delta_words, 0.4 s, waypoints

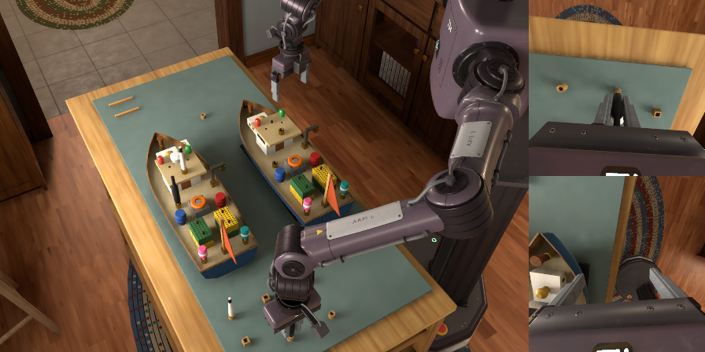R 65 1003 1240, 0 100 0, 72 0 70, 110. L 44 1076 516, 0 100 1, -87 1 -49, 18. Base. Camera 1135, -1 75 66, 100 1 0

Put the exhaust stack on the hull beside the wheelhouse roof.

R away 1 tipaway 0 L up 8 tipnear 1 close 10 B500500500
